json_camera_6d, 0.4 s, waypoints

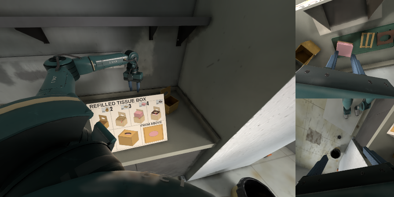R 383 176 143, 0 78 63, -75 -42 51, 110. L -88 -59 657, 0 78 63, -96 -17 21, 39. Base. Head 41 39. Camera 1443, 0 -78 -63
{"right": {"position": [0.383, 0.176, 0.143], "rotation": [-0.659, 0.474, -0.585, -0.753, -0.415, 0.511], "gripper": 0.110}, "left": {"position": [-0.088, -0.059, 0.657], "rotation": [-0.274, 0.603, -0.749, -0.962, -0.172, 0.213], "gripper": 0.039}, "base": [0.000, 0.000, 0.000], "head": [0.719, 0.681]}

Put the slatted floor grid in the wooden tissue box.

{"right": {"position": [0.383, 0.176, 0.143], "rotation": [-0.659, 0.474, -0.585, -0.753, -0.414, 0.512], "gripper": 0.110}, "left": {"position": [-0.192, 0.016, 0.737], "rotation": [-0.144, 0.625, -0.767, -0.990, -0.097, 0.107], "gripper": 0.026}, "base": [0.000, 0.000, 0.000], "head": [0.718, 0.681]}
